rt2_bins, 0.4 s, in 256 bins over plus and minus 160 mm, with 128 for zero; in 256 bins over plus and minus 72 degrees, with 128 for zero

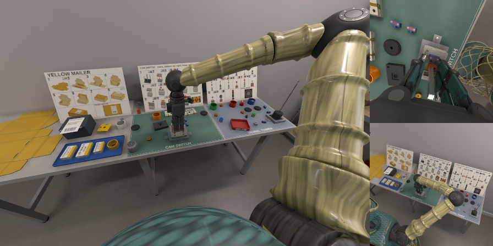R 584 -168 84, -1 1 -100, -99 14 1, 31. Base. Camera 129 -31 517, 70 -27 -66, -36 -93 0

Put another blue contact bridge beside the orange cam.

0 129 129 186 128 128 128 184 128 128 128
